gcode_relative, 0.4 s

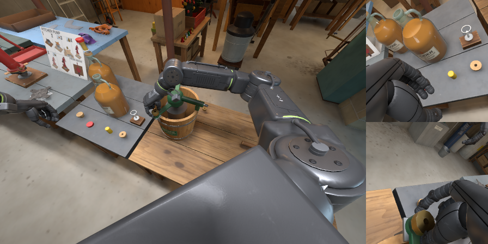R 472 -66 269, -1 0 -100, 25 97 0, 8, tips 0 24 105, 25 52 106, 5 38 58, -9 35 52, -18 34 47. L 561 299 313, -22 8 -97, -88 42 23, 23, tips 13 -21 105, 18 -56 106, 4 -57 106, -11 -57 103, -23 -59 92. Base. Camera 118 -30 691, 50 -25 -83, -44 -90 0

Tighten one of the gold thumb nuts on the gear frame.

T1 G91 G1 X0.0 Y0.0 Z0.0 A0.0 B0.0 C0.0 S0.0
T1 M100 (thumb) 3.2 0.2 -2.4
T1 M100 (index) -3.2 0.6 -1.1
